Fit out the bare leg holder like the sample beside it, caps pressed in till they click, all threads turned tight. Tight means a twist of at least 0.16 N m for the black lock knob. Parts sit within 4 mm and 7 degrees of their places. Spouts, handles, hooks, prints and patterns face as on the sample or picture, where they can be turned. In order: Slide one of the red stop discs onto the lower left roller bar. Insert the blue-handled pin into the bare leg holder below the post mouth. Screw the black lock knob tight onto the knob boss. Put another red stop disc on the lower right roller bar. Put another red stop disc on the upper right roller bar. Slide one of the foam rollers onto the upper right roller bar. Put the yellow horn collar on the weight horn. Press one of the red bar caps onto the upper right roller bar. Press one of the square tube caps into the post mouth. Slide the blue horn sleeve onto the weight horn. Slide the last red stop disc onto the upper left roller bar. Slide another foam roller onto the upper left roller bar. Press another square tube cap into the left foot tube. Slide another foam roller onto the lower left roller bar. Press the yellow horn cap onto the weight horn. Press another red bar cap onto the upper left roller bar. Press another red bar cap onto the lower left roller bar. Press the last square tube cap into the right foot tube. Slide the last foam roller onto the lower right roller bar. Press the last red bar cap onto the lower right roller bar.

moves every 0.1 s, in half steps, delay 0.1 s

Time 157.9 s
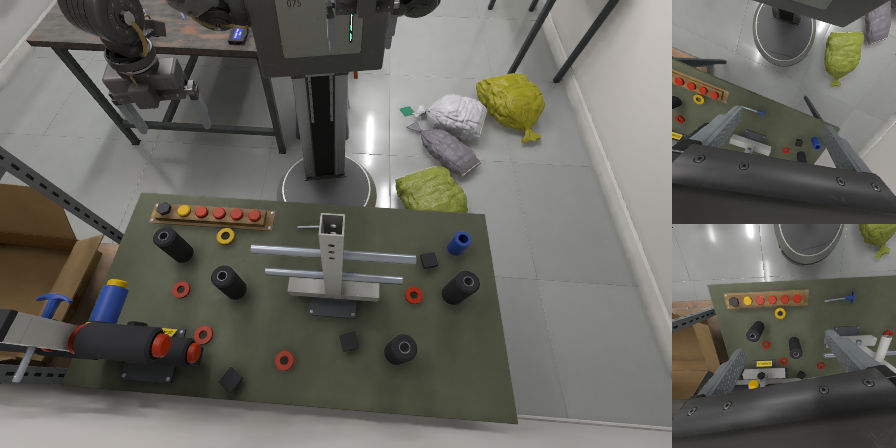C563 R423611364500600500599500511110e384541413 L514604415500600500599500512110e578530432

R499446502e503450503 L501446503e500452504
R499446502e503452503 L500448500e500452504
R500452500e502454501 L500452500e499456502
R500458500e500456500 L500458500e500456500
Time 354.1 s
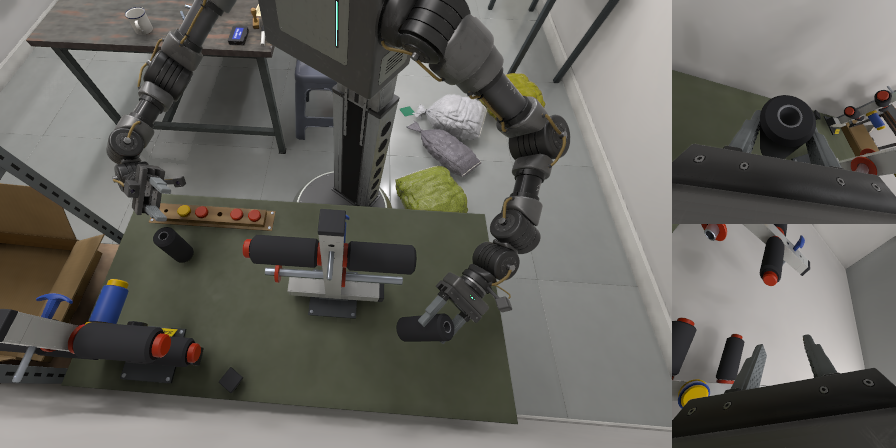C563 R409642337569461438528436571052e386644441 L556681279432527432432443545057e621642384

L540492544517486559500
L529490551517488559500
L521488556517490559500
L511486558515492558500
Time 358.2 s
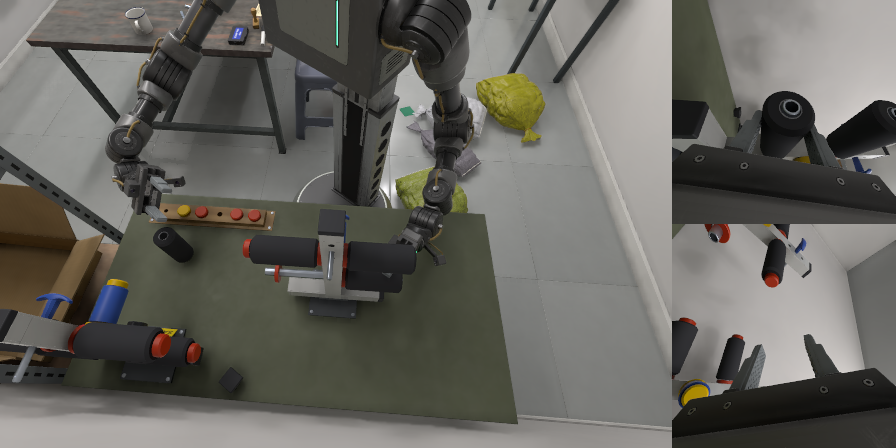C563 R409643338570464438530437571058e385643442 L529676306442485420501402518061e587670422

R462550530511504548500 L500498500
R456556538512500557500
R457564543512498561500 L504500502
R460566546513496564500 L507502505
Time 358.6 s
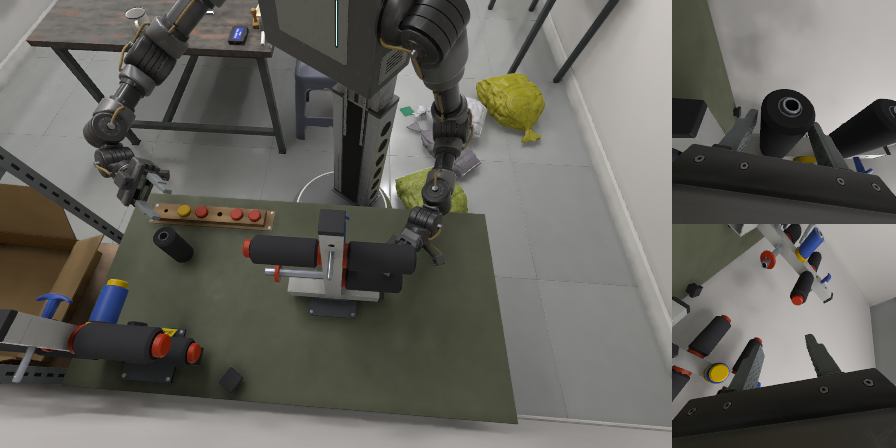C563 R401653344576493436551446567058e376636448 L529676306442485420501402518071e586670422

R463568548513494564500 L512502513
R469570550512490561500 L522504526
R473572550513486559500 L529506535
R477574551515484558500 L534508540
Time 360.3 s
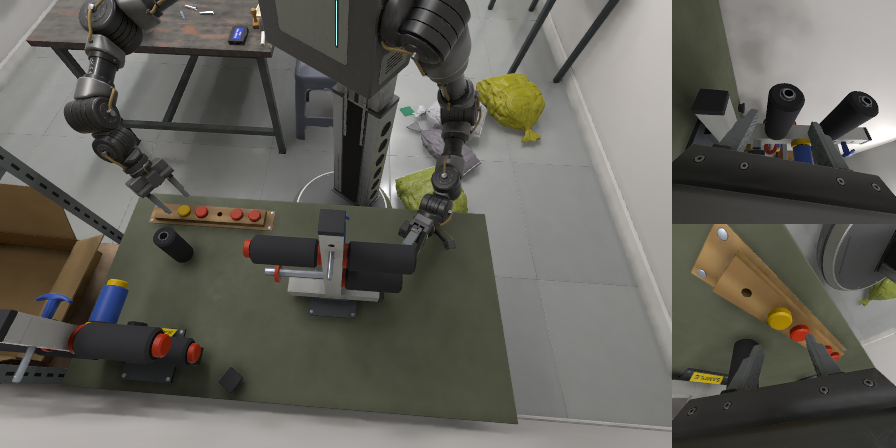C563 R385697371541587472556500583058e364613447 L538678318442485420501402518071e592664433

R500526500
R500542500e511516489
R500548500
R501542498
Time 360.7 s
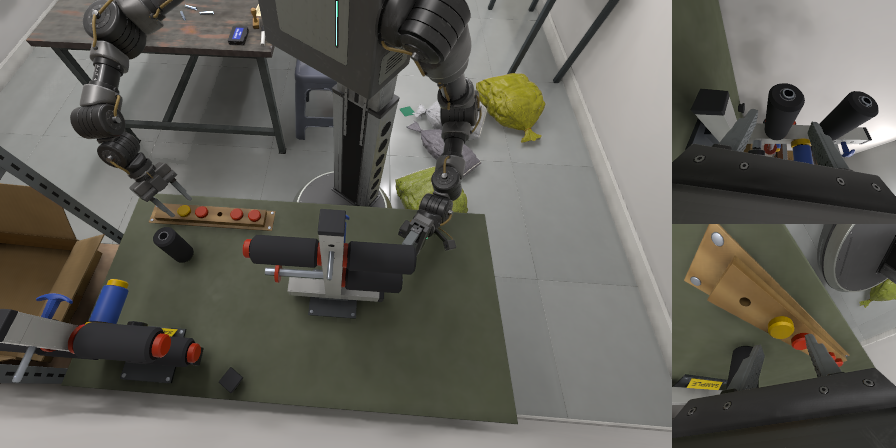C563 R385703371541587472556500583058e366615446 L538678318442485420501402518071e592664433

R500530500
R500514500
hold
hold
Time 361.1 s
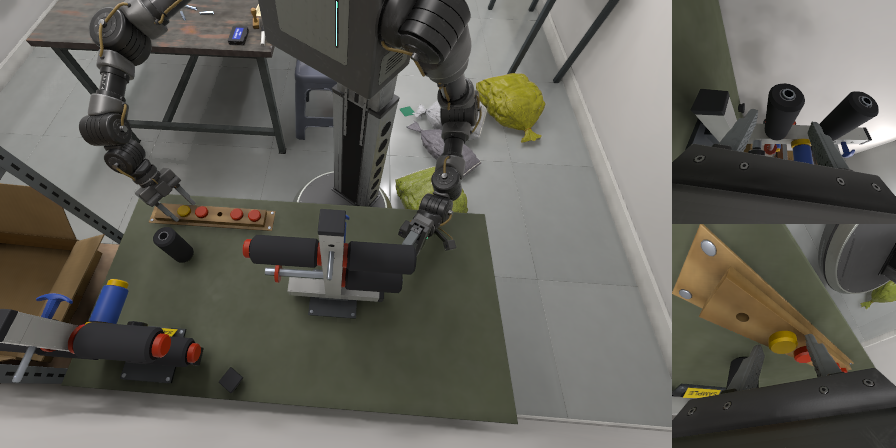C563 R385709371541587472556500583058e368618444 L538678318442485420501402518071e592664433

R500500500500500500460
R500500500500500500460
R500500500500500500460
R500500500500500500460
R500500500500500500462
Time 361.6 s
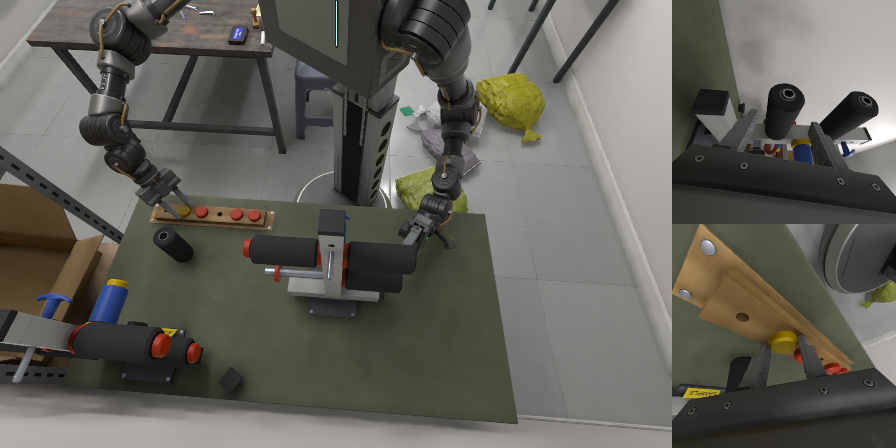C563 R385709371541587472556500583037e368618444 L538678318442485420501402518071e592664433

hold
R500498500
R500492500
R500482500
R499474502
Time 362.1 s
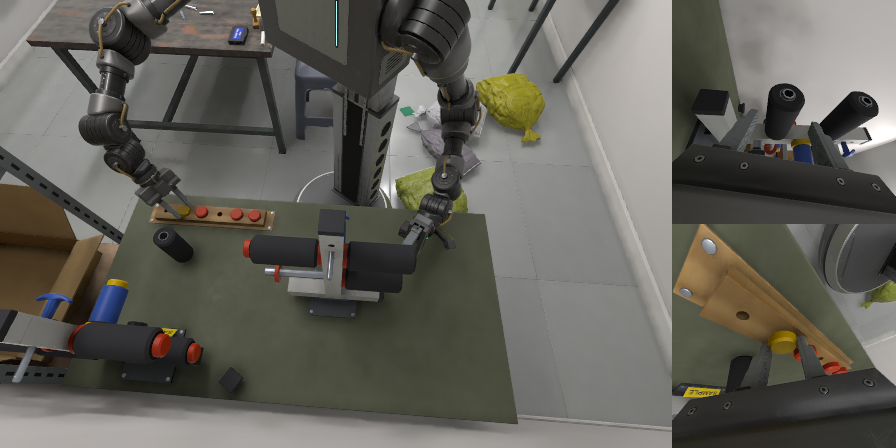C563 R385708371541587472556500583036e368618444 L538678318442485420501402518071e592664433

R500468500
R510468497496498498500
R524468495490496498500
R547458491482492497500
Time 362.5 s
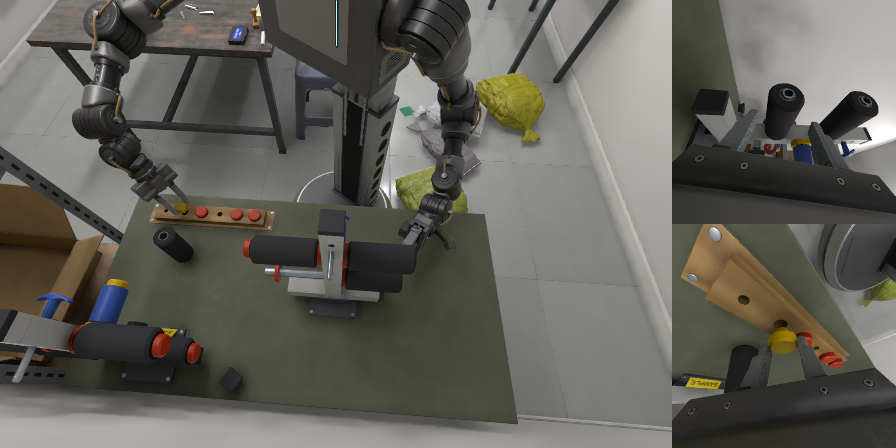C563 R386702370542586471555501583036e366615446 L538678318442485420501402518071e592664433

R573446484471488497500
R601438480462486498500
R619436479453484498500e490522550
R627438478451484499500e499530540
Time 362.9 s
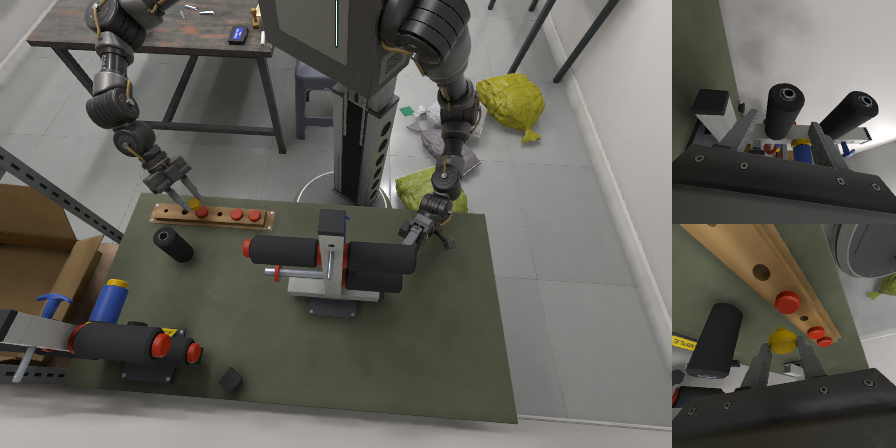C563 R403691367546578457548519585036e362616454 L538678318442485420501402518071e592664433

R632444478448484500500e508542529
R634450479449488503500e517554516
R634454479448490505500e527562507
R636458479450490506500
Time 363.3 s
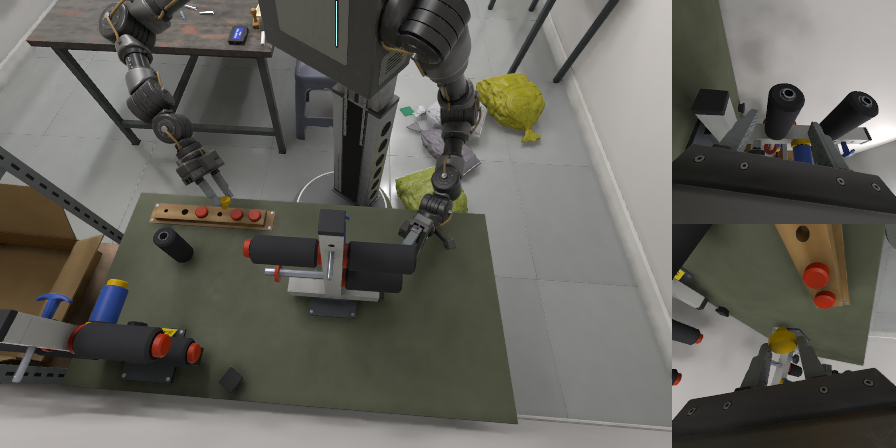C563 R429680363550560437539549578036e363624460 L538678318442485420501402518071e592664433

R636460479449492508500
R636464478449494509500
R633464476448498511500
R632466472448500511500e597600474
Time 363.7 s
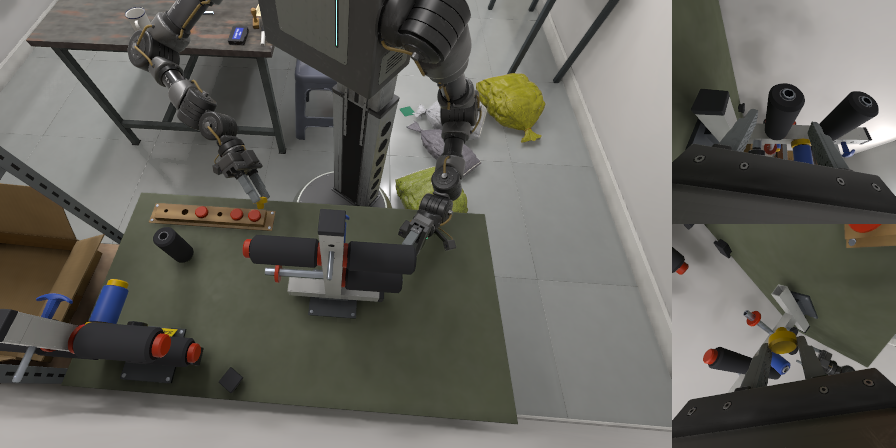C563 R456672359551538423532575558036e374639458 L538678318442485420501402518071e592664433

R633466470450502512500e612596470
R633466465449502514500e628588468
R630464462449506514500e639578466
R619468462454508514500
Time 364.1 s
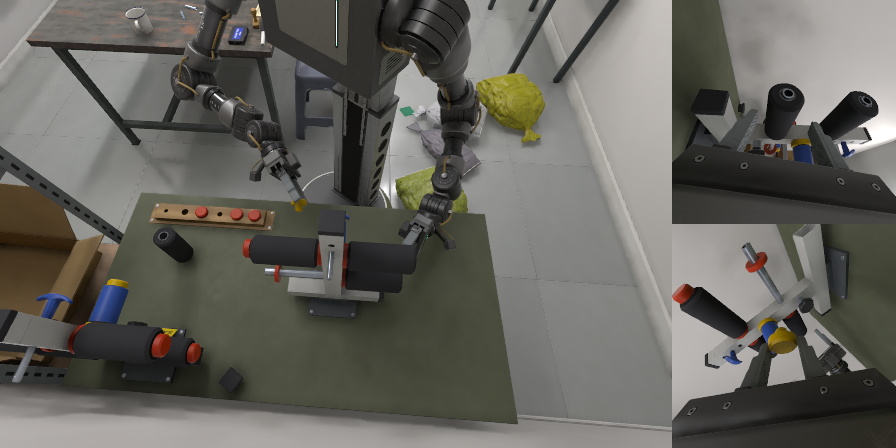C563 R483664353548513413525593528036e395658452 L538678318442485420501402518071e592664433

R606470463460508514500
R577476469469506511500
R549484479480504507500
R522494489490502503500
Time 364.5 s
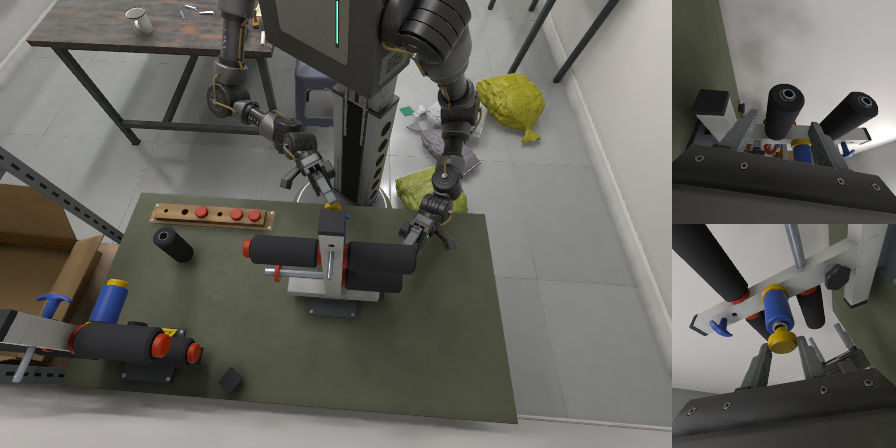C563 R502659346543494410518598502036e419667446 L539678318442485420501402518071e592664433

R507498499496500500500
hold
hold
hold
R502500496
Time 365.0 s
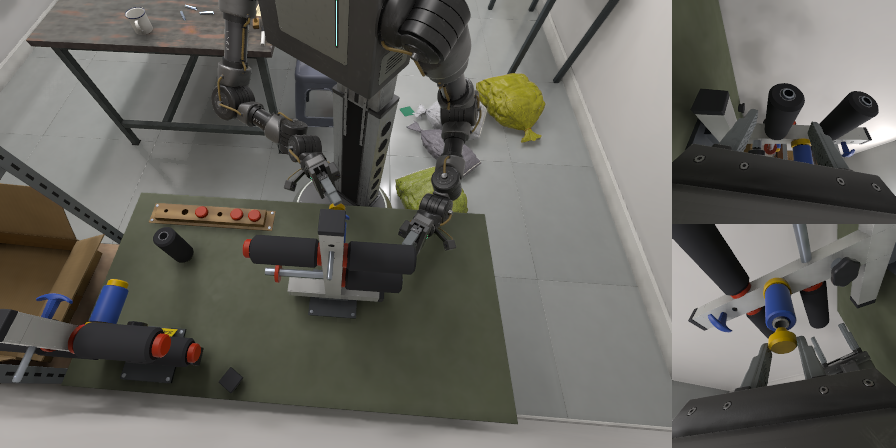C563 R504658345543491410518598499036e423668444 L538678318442485420501402518071e592664433

R500500494
R501500487
R499500482
R498500473
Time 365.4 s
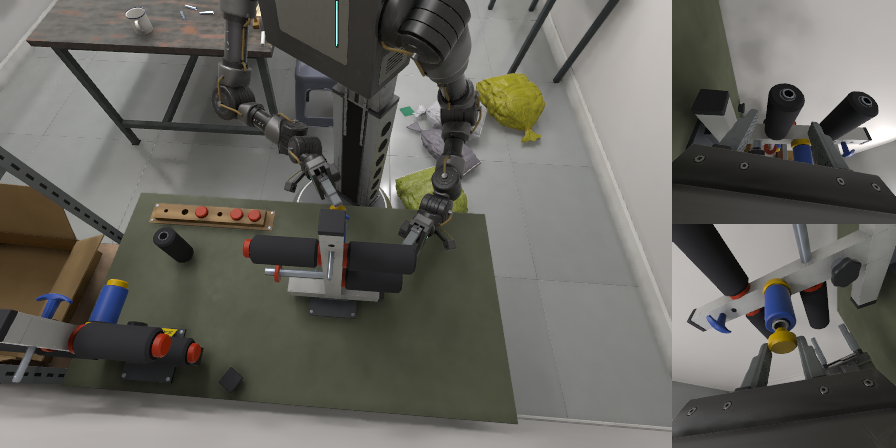C563 R504658344543491410518598499036e423668444 L538678318442485420501402518071e592664433

R498500469
R498500467500502500500
R498500467
R498500469
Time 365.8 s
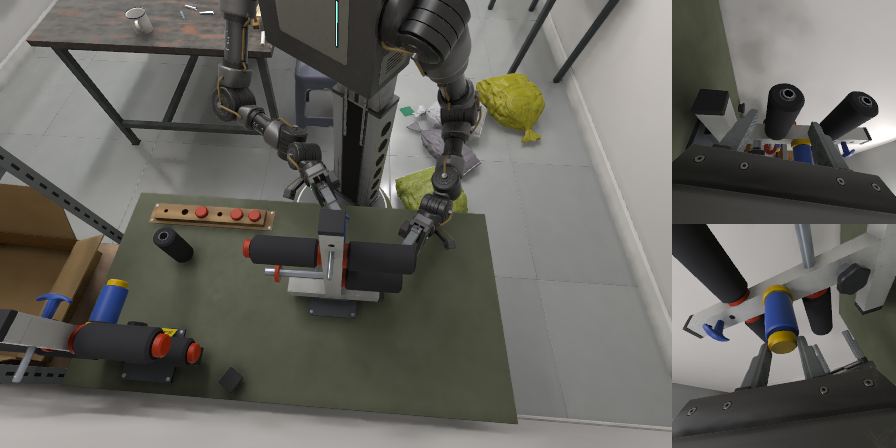C563 R504658338543491410518598499036e425666440 L538678318442485420501402518071e592664433

R497500460
hold
R497500460
hold
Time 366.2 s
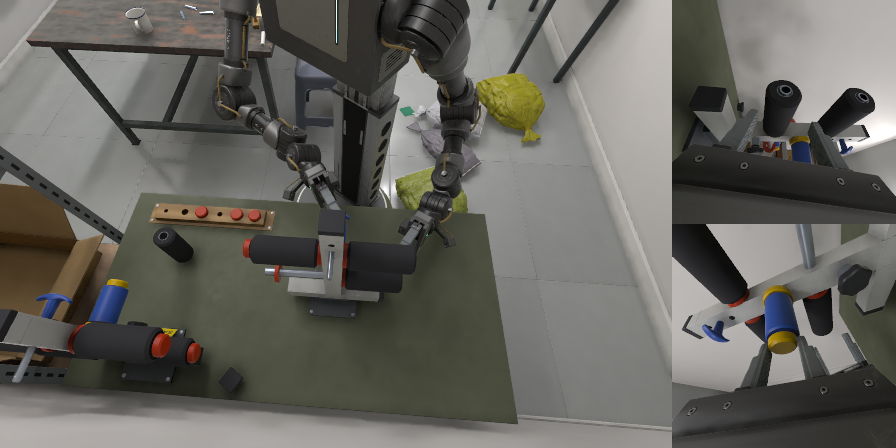C563 R504658338544491411517598499036e425666439 L538677319442484420501402518071e592664433

hold
R499500482
R500500500
R500500504
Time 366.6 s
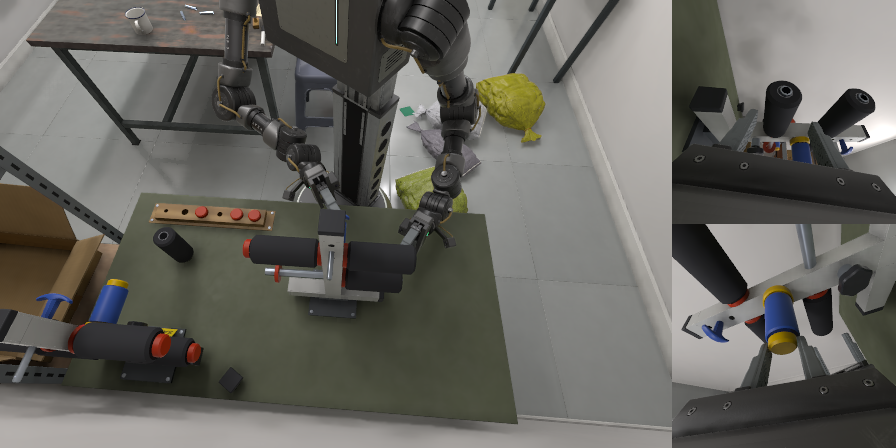C563 R504658338544491411517598499036e425666439 L538677319442485420501402518071e592664433

hold
hold
hold
hold
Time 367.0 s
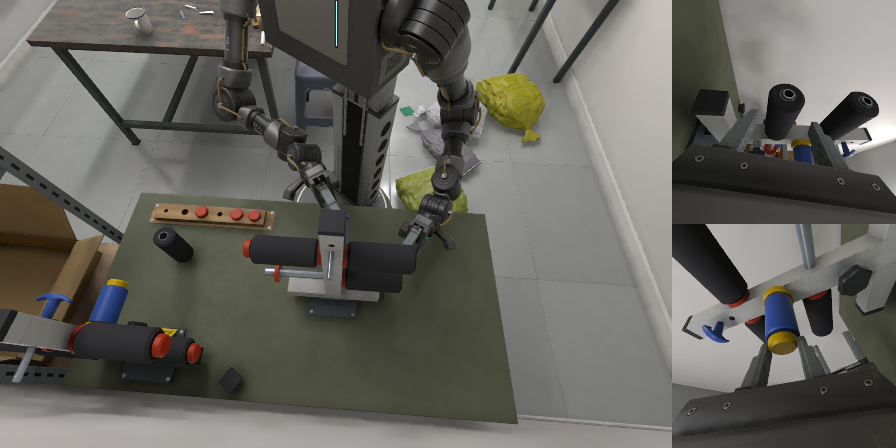C563 R504658338543491410517598499036e425666440 L538678318442485420501402518071e592664433

R500500504500500500516
hold
hold
hold
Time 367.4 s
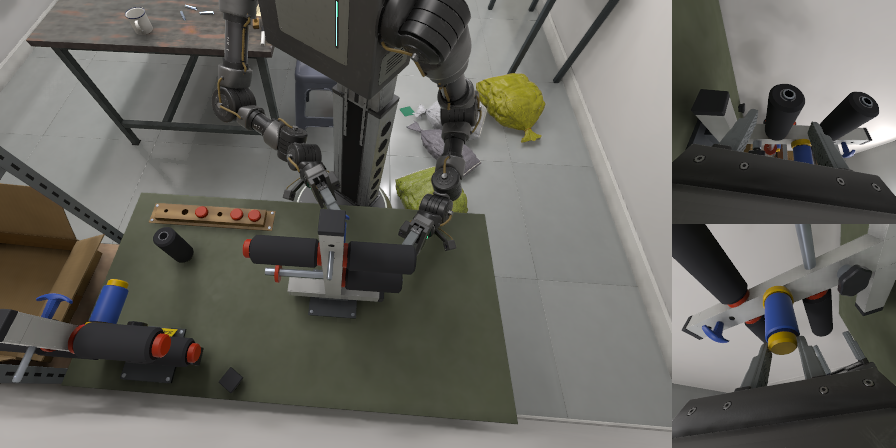C563 R504658338543491410517598499039e425666440 L538678317442485420501402518071e592664433

hold
hold
R498500504e494498498
R497500512
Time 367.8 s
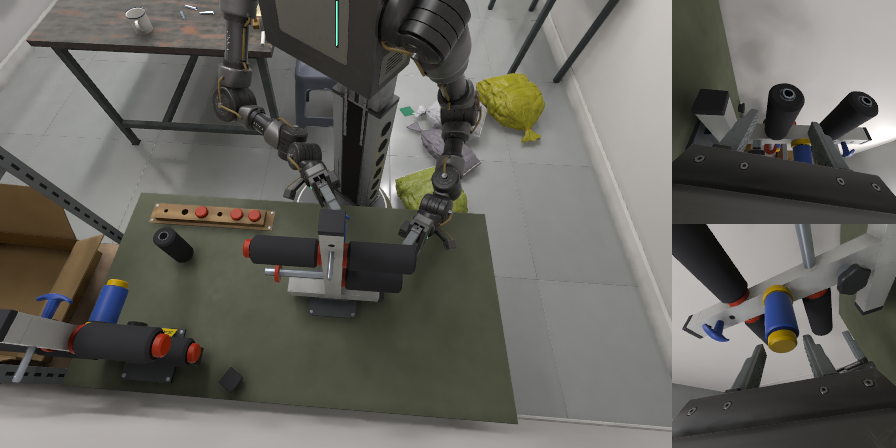C563 R504658339543491410517598499052e425666440 L538678318442485420501402518071e592664433

R495500524
R493500534
R494502536
R494502530
